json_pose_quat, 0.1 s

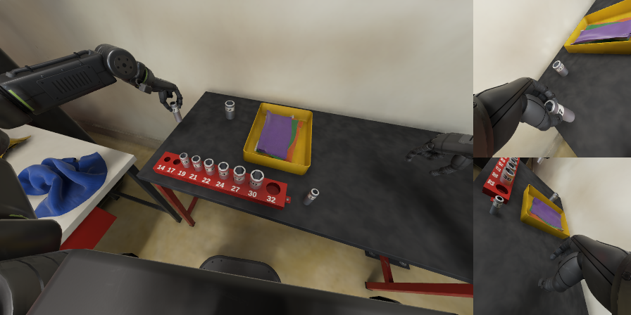R 418 -419 178, 10 -10 -99, 70 71 0, 25, tips 12 13 105, 13 66 105, 5 37 62, -8 34 56, -18 33 50. L 584 303 165, 1 0 -100, -87 50 0, 17, tips 13 -26 104, 20 -55 105, 5 -55 105, -9 -35 47, -18 -35 43. Base. Head 8 52. Camera 127 10 502, 61 9 -79, 14 -99 0
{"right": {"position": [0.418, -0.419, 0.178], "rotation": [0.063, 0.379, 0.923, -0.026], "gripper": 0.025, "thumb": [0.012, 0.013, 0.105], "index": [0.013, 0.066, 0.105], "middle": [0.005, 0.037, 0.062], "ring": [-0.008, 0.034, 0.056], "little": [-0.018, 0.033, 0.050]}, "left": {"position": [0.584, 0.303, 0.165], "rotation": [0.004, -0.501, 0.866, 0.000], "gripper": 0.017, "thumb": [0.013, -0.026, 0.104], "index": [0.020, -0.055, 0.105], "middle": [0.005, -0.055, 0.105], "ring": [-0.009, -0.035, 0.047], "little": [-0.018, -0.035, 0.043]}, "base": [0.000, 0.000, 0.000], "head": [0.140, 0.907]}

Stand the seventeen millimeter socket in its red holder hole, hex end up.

{"right": {"position": [0.419, -0.419, 0.178], "thumb": [0.012, 0.014, 0.105], "index": [0.013, 0.065, 0.105], "ring": [-0.008, 0.034, 0.055]}, "left": {"position": [0.544, 0.296, 0.165], "rotation": [-0.001, -0.500, 0.866, 0.001], "gripper": 0.002, "thumb": [0.014, -0.043, 0.098], "index": [0.019, -0.047, 0.103], "middle": [0.004, -0.047, 0.101]}, "head": [0.141, 0.907]}
